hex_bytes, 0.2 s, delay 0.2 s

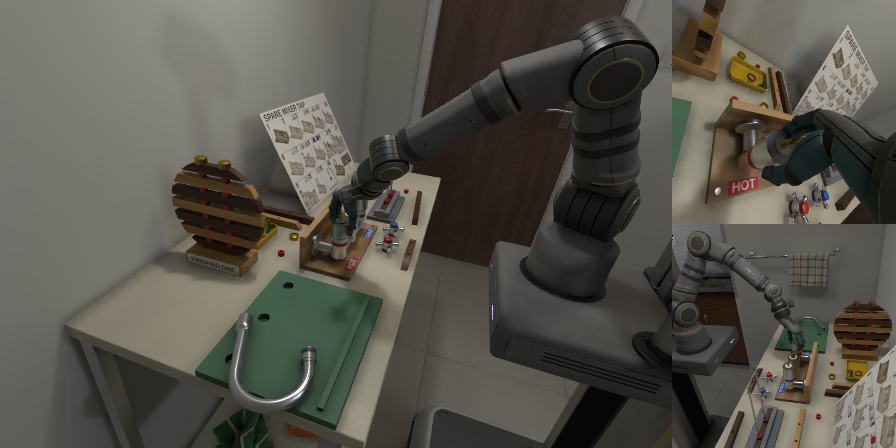R 41 390 692, 0 100 0, -49 0 87, 40, tips 13 13 105, 20 67 105, 5 64 105. Base. Camera 493, 3 49 87, 100 -6 0

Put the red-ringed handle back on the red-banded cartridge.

8037FB7EF8008008005F5800800800800800800800800800800800800
